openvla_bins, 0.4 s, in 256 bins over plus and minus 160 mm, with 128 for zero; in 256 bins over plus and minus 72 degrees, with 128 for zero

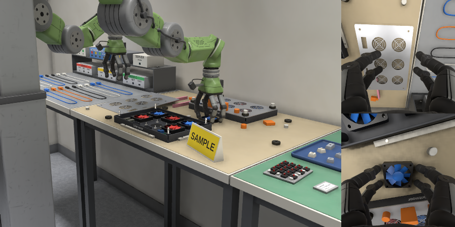R 142 12 1368, -1 97 26, -49 -23 84, 68, tips 18 -42 146, 18 43 146, -18 42 146, -18 -42 146. L -227 -160 1559, -1 96 26, -67 -20 72, 68, tips 19 42 147, 18 -42 147, -18 -42 146, -18 42 146. Base. Camera 382, 1 -97 -26

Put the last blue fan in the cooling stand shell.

128 128 128 128 128 128 106 128 133 128 128 122 128 128 121 128 128 135 128 128 128 128 128 128 128 139 128 128 128 128 128 128 128 128 128 128 128 128 128 128 128
